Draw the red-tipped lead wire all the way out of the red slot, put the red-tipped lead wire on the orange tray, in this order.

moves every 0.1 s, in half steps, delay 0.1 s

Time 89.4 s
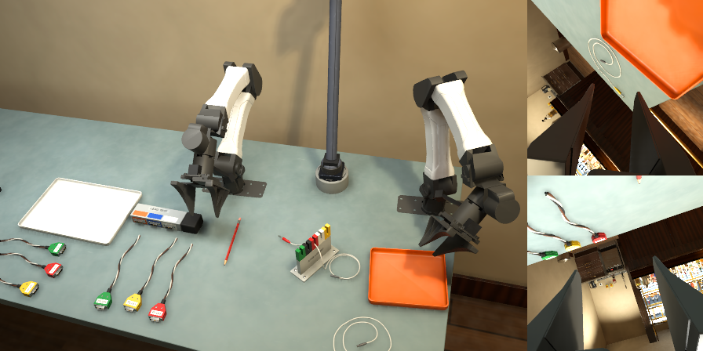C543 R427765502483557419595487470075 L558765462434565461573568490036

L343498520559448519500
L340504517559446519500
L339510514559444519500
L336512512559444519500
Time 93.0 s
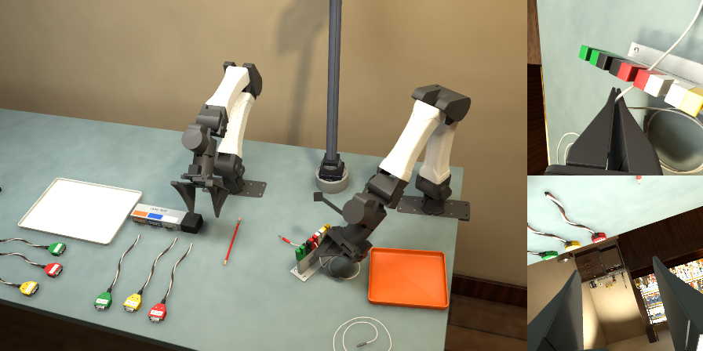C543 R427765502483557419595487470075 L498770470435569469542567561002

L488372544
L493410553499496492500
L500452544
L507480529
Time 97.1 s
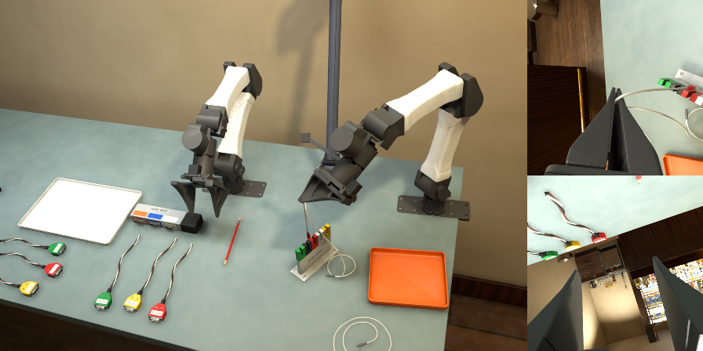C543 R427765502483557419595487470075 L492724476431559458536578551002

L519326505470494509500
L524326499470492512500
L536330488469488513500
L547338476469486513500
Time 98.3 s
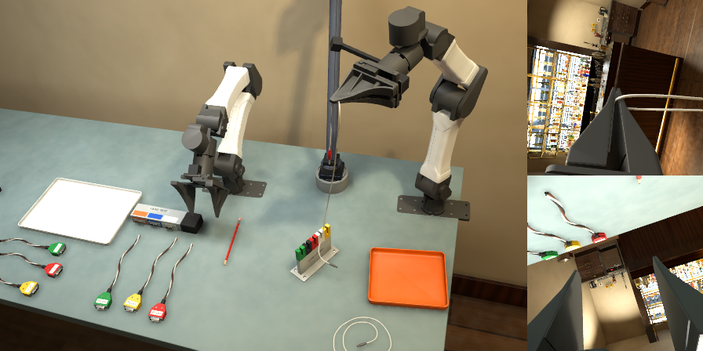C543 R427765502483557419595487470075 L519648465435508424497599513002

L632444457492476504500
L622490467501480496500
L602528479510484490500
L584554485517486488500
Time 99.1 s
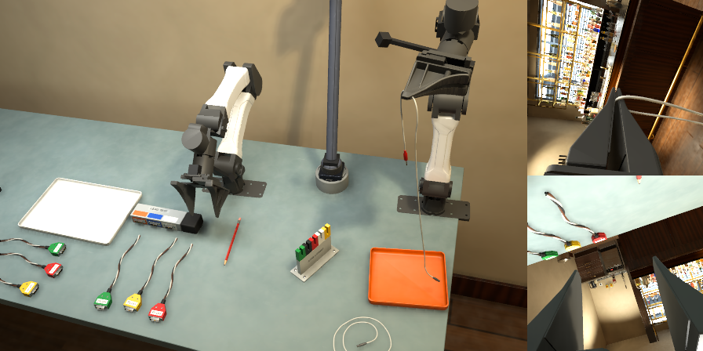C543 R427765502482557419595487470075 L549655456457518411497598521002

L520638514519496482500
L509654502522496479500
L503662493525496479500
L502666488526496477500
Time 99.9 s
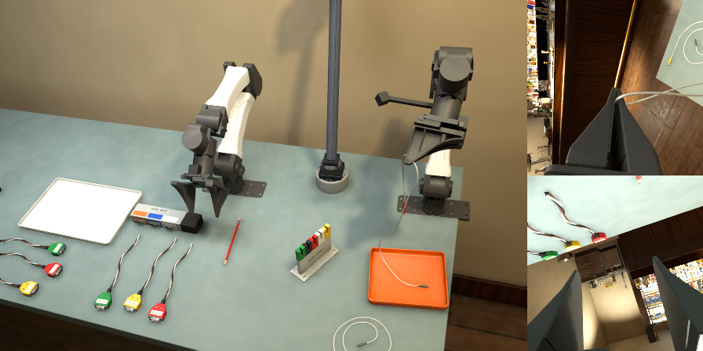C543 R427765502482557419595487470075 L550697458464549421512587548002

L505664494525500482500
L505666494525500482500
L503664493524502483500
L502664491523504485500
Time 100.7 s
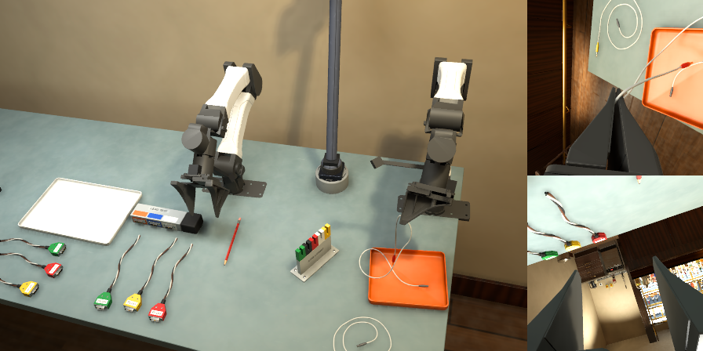C543 R427765502483557419595487470075 L551747459473576441525564572002

L507668475514504488500
L511670470514504488500
L515668469512504489500
L515658469508504491500
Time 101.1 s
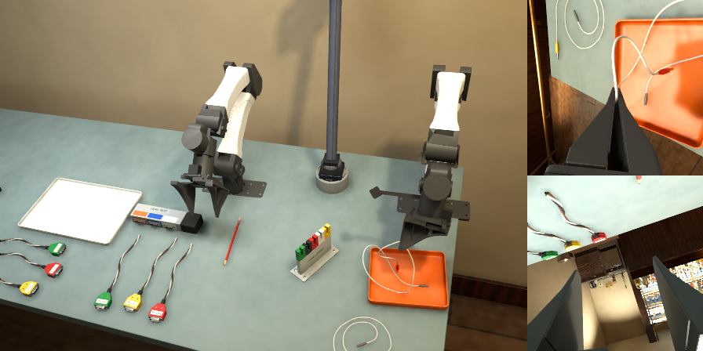C543 R427765502482557419595487470075 L553771458478584451529553579002

L508636471502504494500
L503608471
L499570473
hold
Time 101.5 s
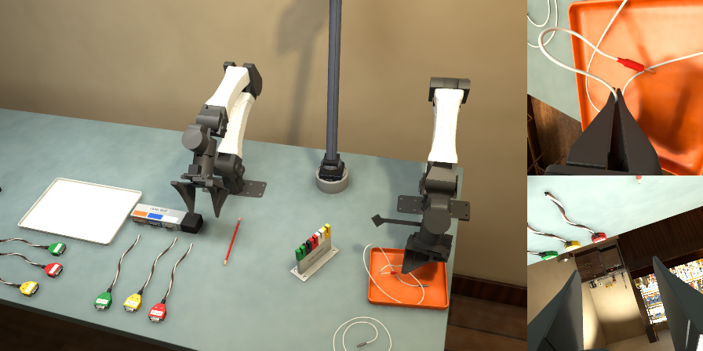C543 R427765502483557419595487470075 L554787457480588456531548582002

L496510476
hold
hold
L500506497499502502500
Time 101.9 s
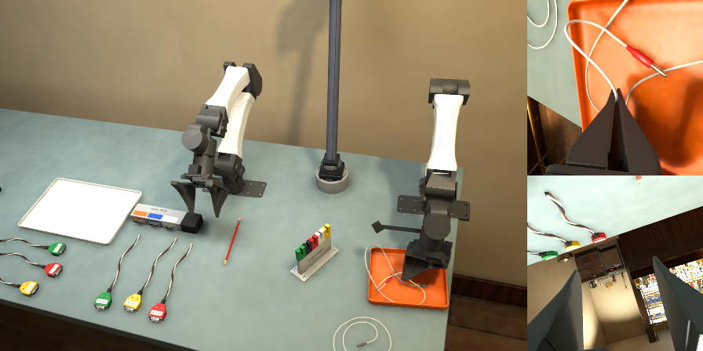C543 R427765502482557419595487470075 L553787454479585451531553579002

hold
hold
hold
hold
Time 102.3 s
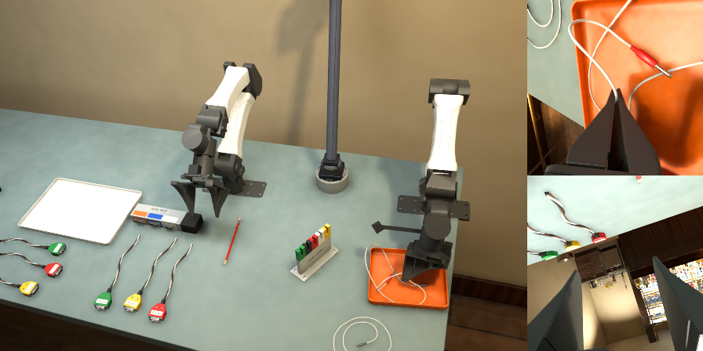C543 R427765502482557419595487470075 L553787454479585451531553579002

hold
hold
hold
hold
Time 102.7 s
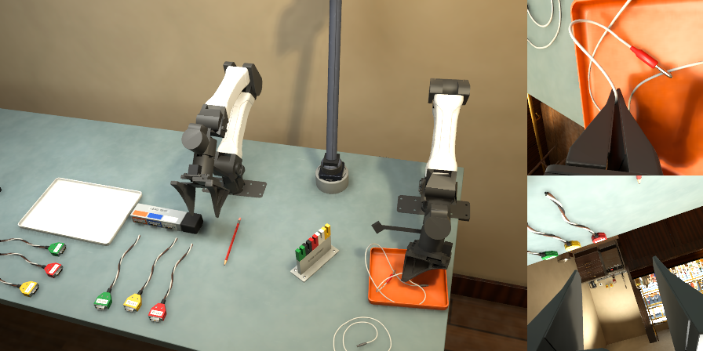C543 R427765502482557419595487470075 L553787454479585451531553579002

hold
hold
hold
hold
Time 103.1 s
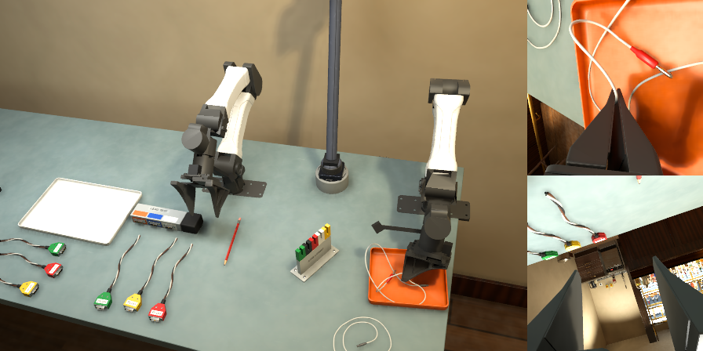C543 R427765502482557419595487470075 L553787454479585451531553579002

L500508503502502501522
hold
hold
hold
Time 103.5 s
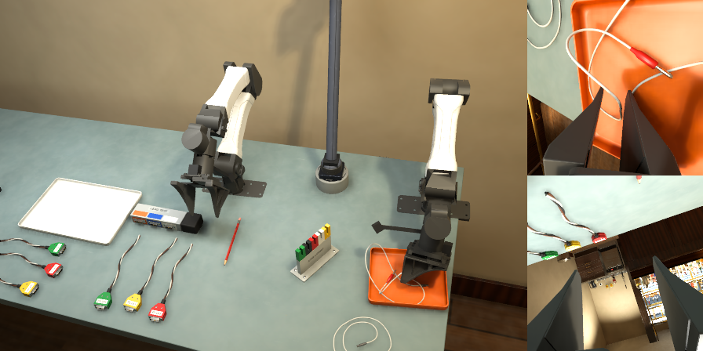C543 R427765502482557419595487470075 L553787454479585451531553579024

L500508503503502500500
L502504504511502496500
L503502505518502491500
L504494508528502487500
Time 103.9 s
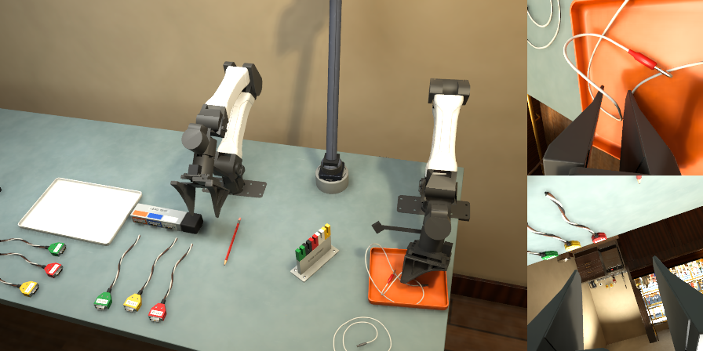C543 R427765502482557419595487470075 L554788454480586454531550581024

L505484507535502482500
L507480508540502479500
L509476515542502477504
L513466528543502478500
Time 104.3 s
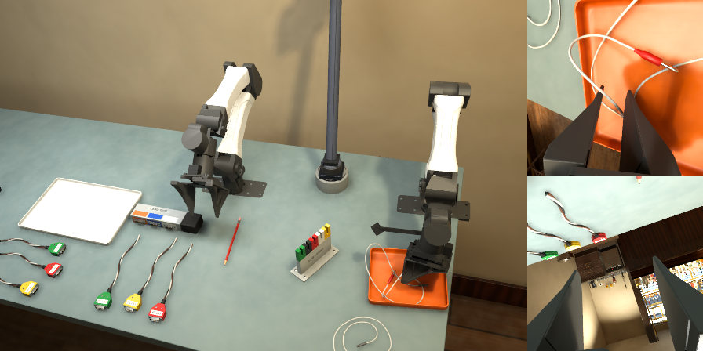C543 R427765502483557419595487470075 L553784452485592464534539586028

L515444538539502480509
L517408542
L519382543523502488505
L518374545
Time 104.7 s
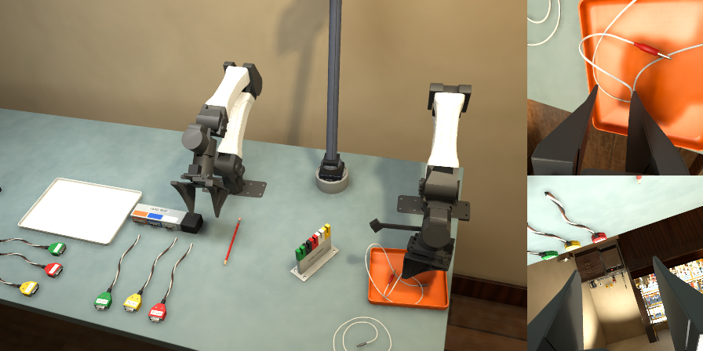C543 R427765502482557419595487470075 L554775453489596473535529589040

L519386546
L518414545511502493500
L516448541
hold
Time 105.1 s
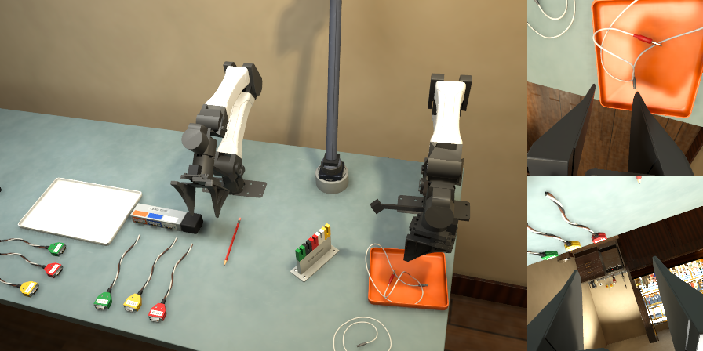C543 R427765502482557419595487470075 L555761456490597476536526590040

hold
hold
hold
hold
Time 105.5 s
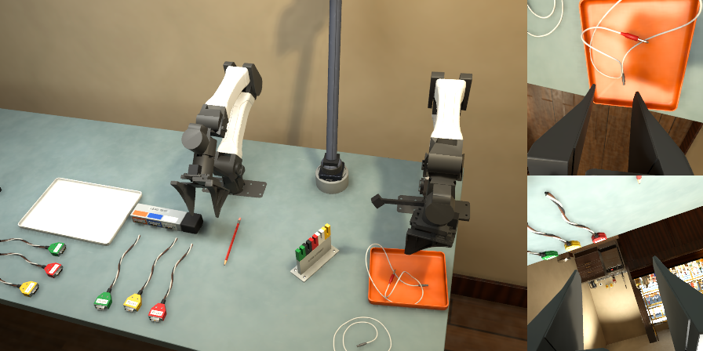C543 R427765502482557419595487470075 L556762458491598480536522591040

hold
hold
L493494505494518495500
L484500510490536490497
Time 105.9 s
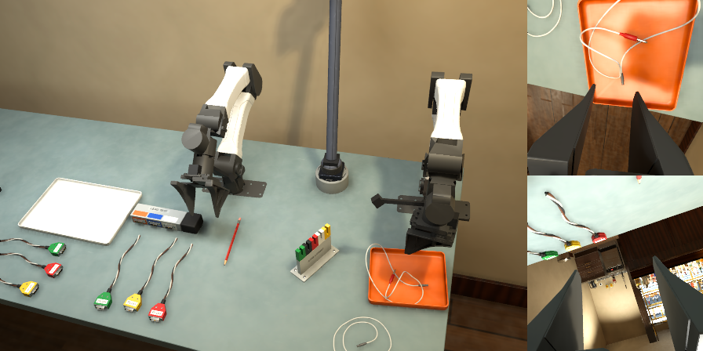C543 R427765502482557419595487470075 L556762459492598480537521590038

L472510516486560486500
L460518521481584479500
L454528522478600477500
L453536524476612473500
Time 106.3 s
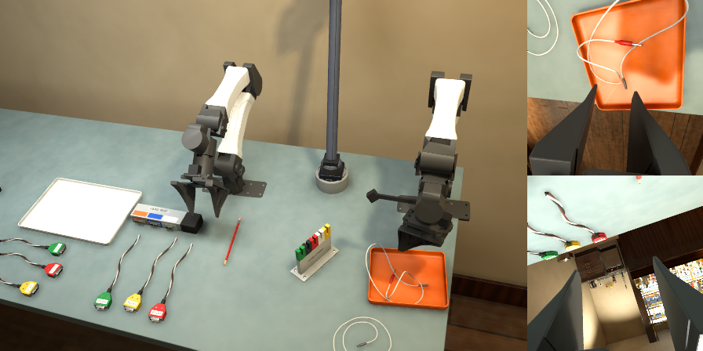C543 R427765502483557419595487470075 L551762462491597478559523577037

L453540526475618470500
L453542524474620469497
L453546524474620469500
L454550522474622469500
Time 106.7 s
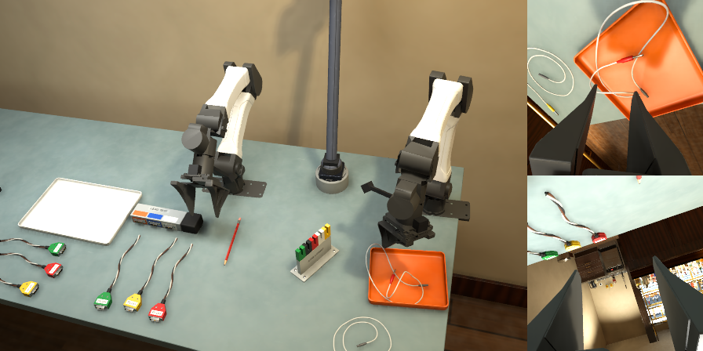C543 R427765502482557419595487470075 L543767467489596473593520532037

L455554520475622467500
L459554519474620469500
L463556514475610470500
L468558510479594475500
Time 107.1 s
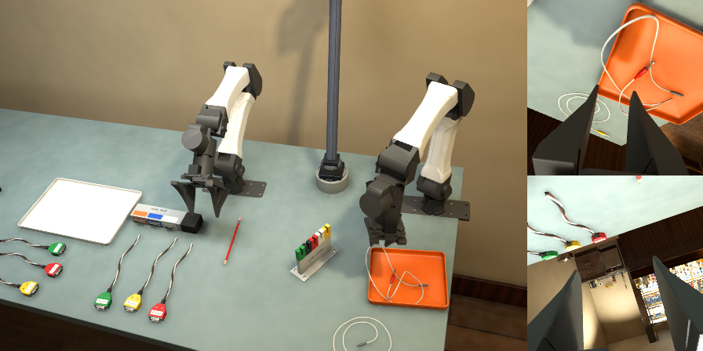C543 R427765502482557419595487470075 L537772471486595471599511488034

L474566507482570481500
L479574504
L483580502
L486578499
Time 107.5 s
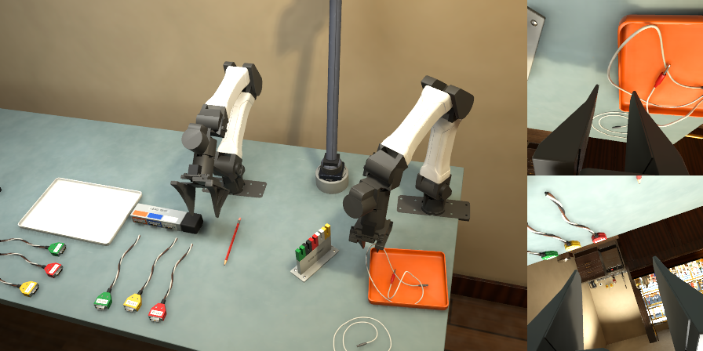C543 R427765502482557419595487470075 L534780473485594470592502462034

L489562494
L489542491
hold
hold
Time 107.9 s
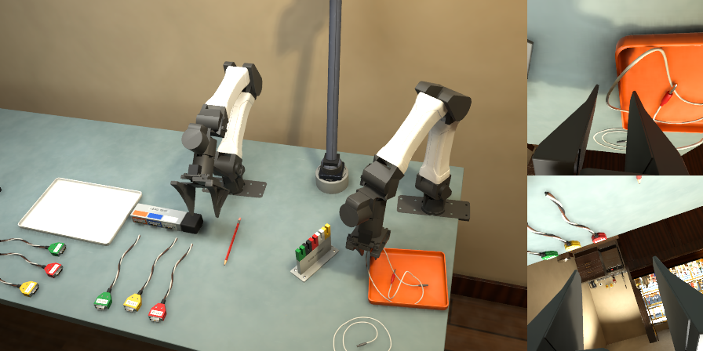C543 R427765502482557419595487470075 L533786474485594469592501460034

hold
hold
hold
hold
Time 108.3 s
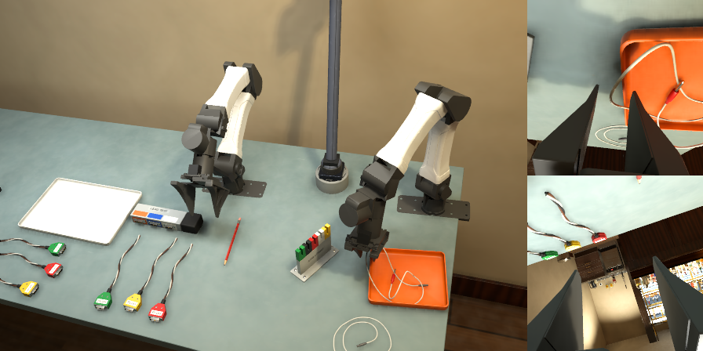C543 R427765502482557419595487470075 L532786473484593468592502460034

hold
hold
hold
hold
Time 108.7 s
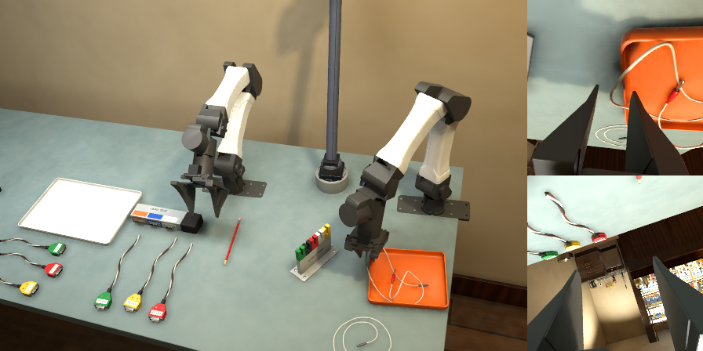C543 R427765502482557419595487470075 L532786473484593468592502460034

hold
hold
hold
L504512501500504497472
hold
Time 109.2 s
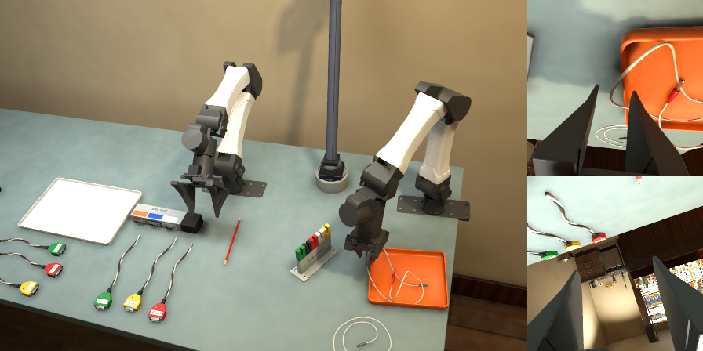C543 R427765502482557419595487470075 L532786473484593468592502460034

hold
hold
L507510498498504496497
L518506491494506501500
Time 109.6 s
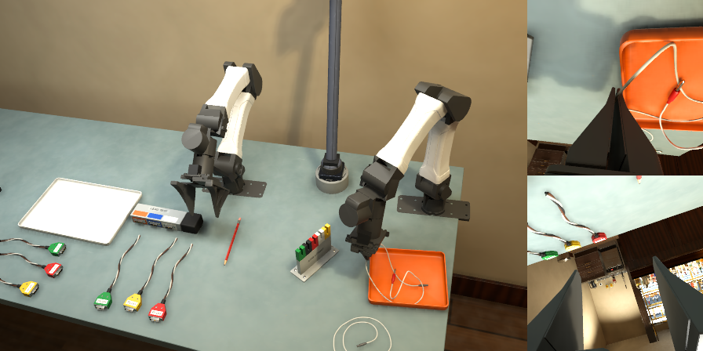C543 R427765502482557419595487470075 L533786473484593468591502459000

L530502485490510502506
L531502484490510502500
hold
L511490486491508505497
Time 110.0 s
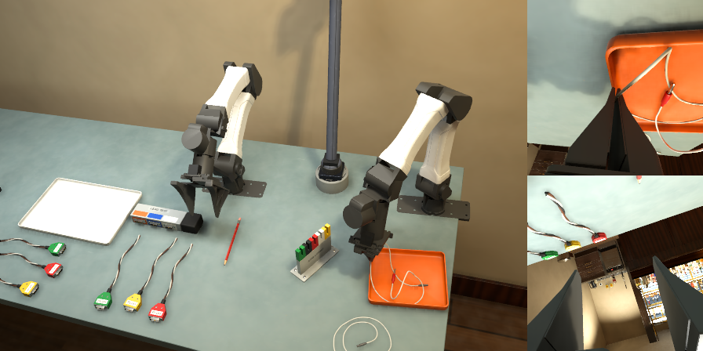C543 R427765502482557419595487470075 L537788472484593467591500458002

hold
L498496496496506505506
hold
hold
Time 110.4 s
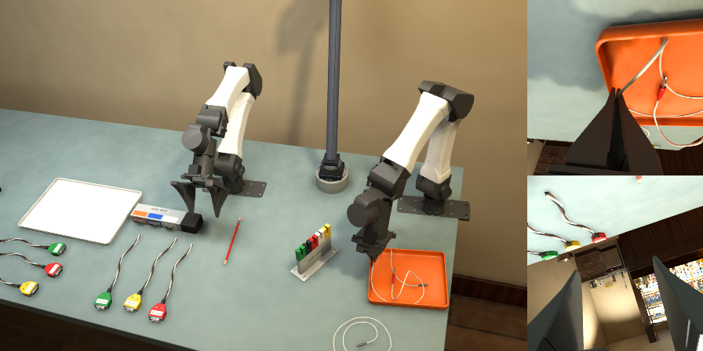C543 R427765502482557419595487470075 L537787471483592465590500455002

L500500500500500500497
hold
L500500500500500500506
hold
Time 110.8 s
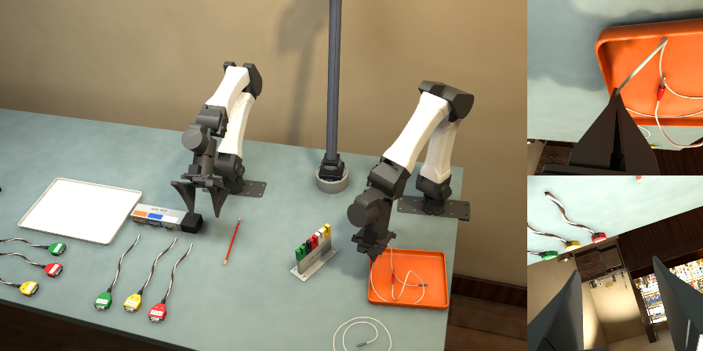C543 R427765502482557419595487470075 L537787471483592465589500455002

L500500500500500500497
hold
L500500500500500500506
hold
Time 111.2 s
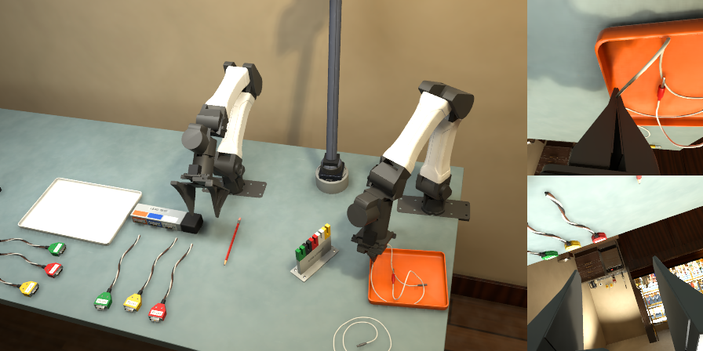C543 R427765502482557419595487470075 L537787471483592465589500455002

L500500500500500500497
hold
L500500500500500500506
hold
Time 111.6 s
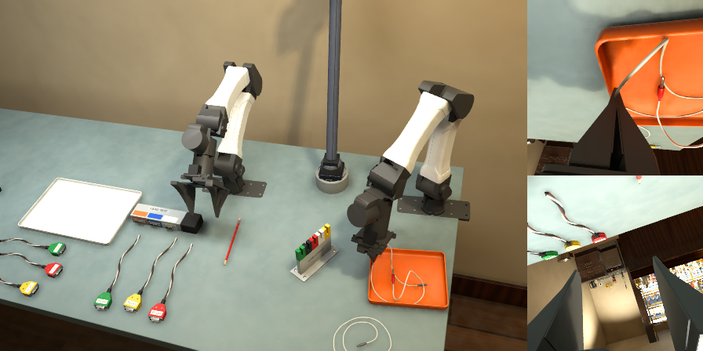C543 R427765502482557419595487470075 L537787471483592465589500455000

hold
L500500500500498500497
hold
L500500500500498500506
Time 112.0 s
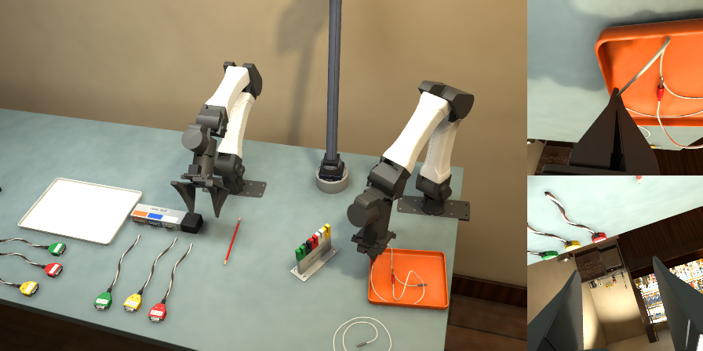C543 R427765502482557419595487470075 L537787471483592465589500455000

hold
L501500498500500500497
hold
L501500498500500500505
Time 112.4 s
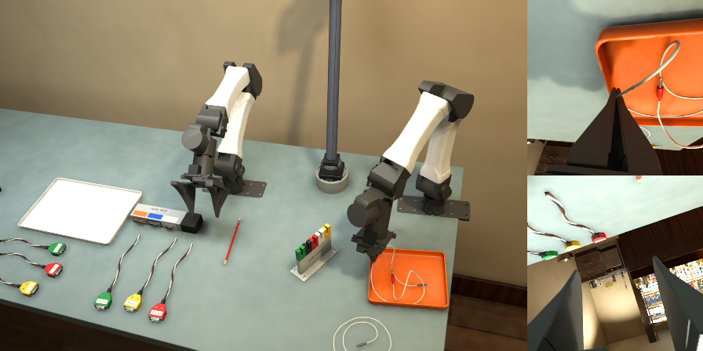C543 R427765502482557419595487470075 L537787471483592465589500455000

hold
L500500500500500500497
hold
L500500500500500500504
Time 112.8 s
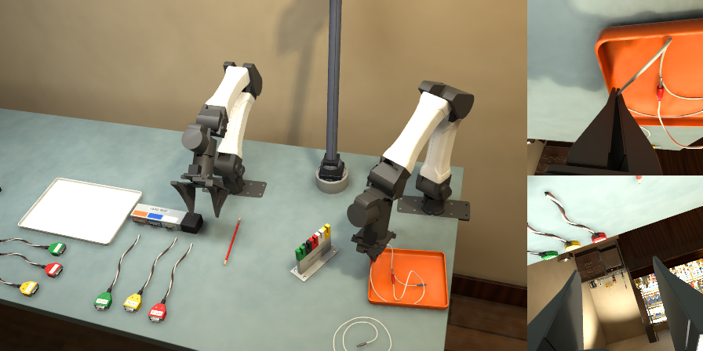C543 R427765502482557419595487470075 L537787471483592465589500455000

hold
hold
hold
hold
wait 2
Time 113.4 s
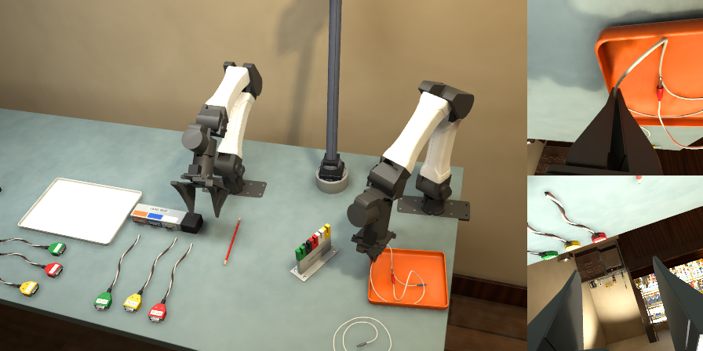C543 R427765502482557419595487470075 L537787471483592465589500455002

hold
hold
hold
hold
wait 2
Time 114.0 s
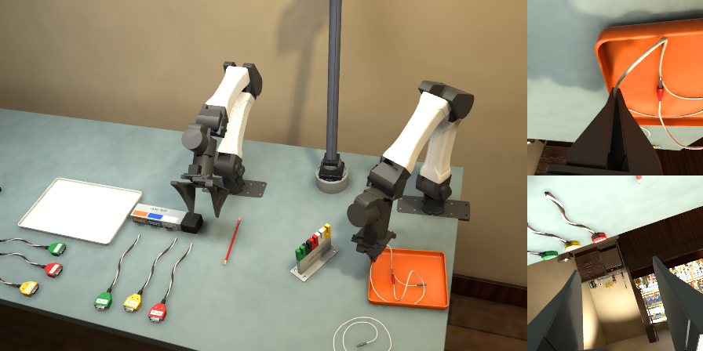C543 R427765502482557419595487470075 L537787471483592465589500455002

hold
hold
hold
hold
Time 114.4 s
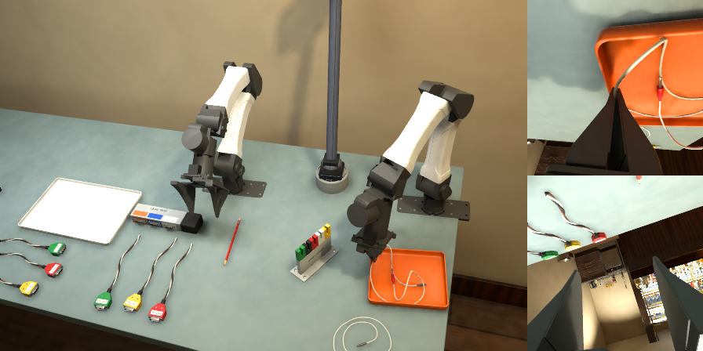C543 R427765502482557419595487470075 L537787471483592465589500455002

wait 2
L506500492496504502500
L514500486492508507500
L520502478488512508500
L526502474486516512500
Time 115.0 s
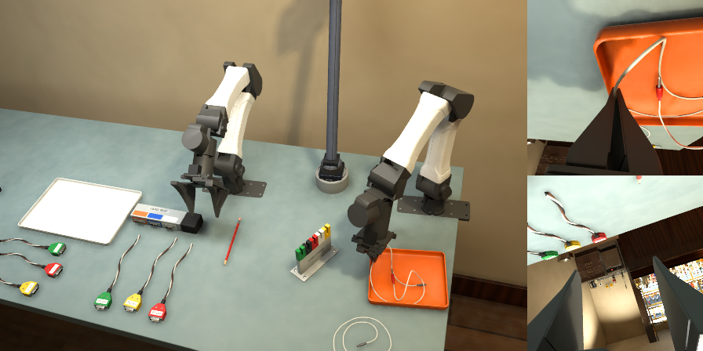C543 R427765502482557419595487470075 L538787470482592465589500455002

L523502475483518515500
L514502476482522516500
L506506479482522516500
L503510484482522516500
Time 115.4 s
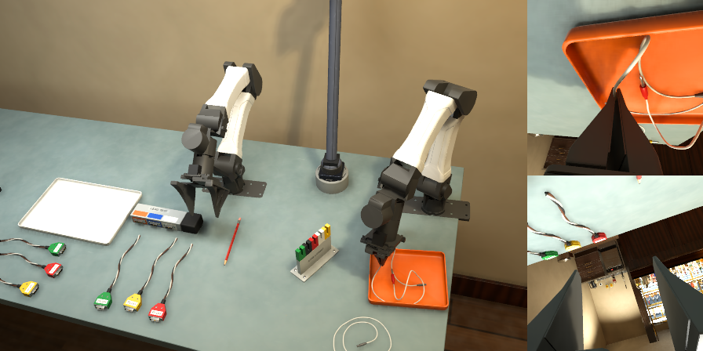C543 R427765502482557419595487470075 L542788468477589461587501450002

L500514487482522516500
L497514487483520515500
L496510489484516513500
hold
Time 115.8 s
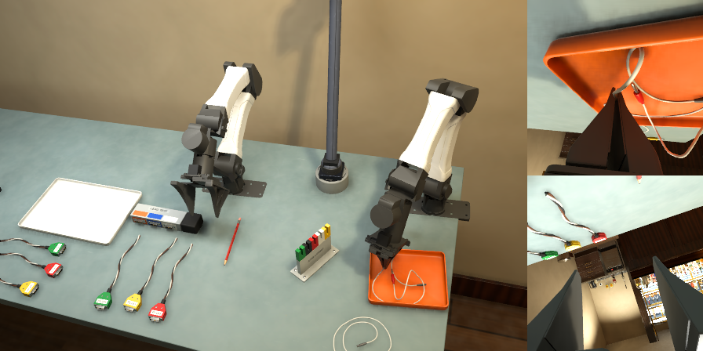C543 R427765502482557419595487470075 L544791467470586459583502444002

hold
hold
hold
hold
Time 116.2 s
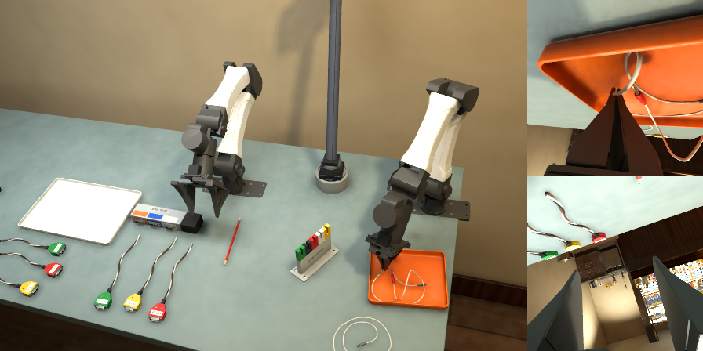C543 R427765502482557419595487470075 L543791466467584457581502442002

hold
hold
hold
hold
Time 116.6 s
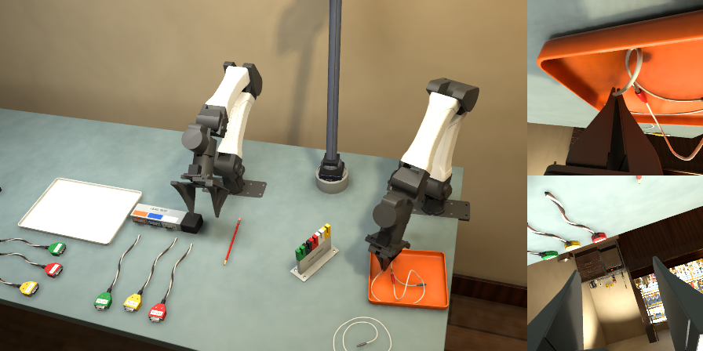C543 R427765502482557419595487470075 L542791466467584457581502442002

L508482496499508507500
L518468494502514510500
L532462492504520514500
L543464491506526515500
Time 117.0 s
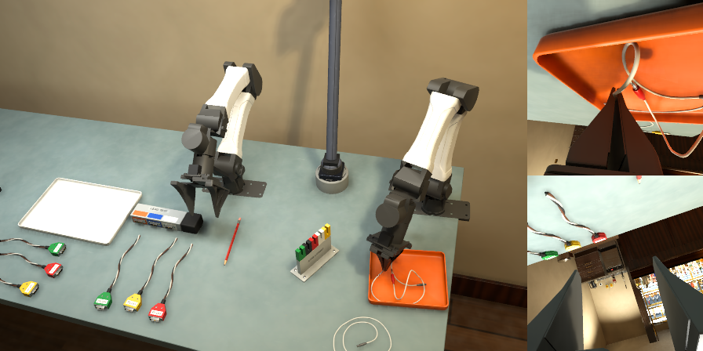C543 R427765502482557419595487470075 L544789465465583457581504441002

L548474495507532516500
L545486495509536518500
L541500497509536518500
L534510499507536516500
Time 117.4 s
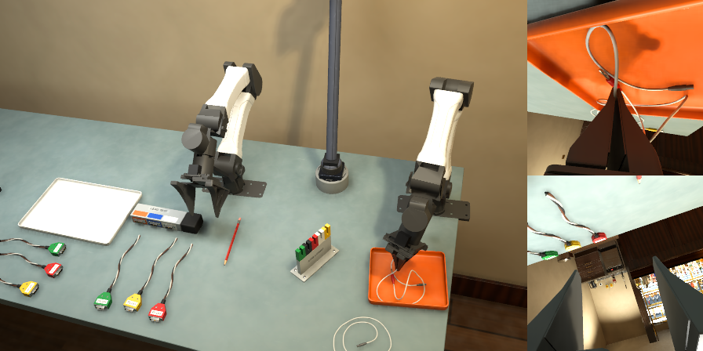C543 R427765502482557419595487470075 L553788463457582463576510436002

L520510501
L507510503504526511500
hold
hold
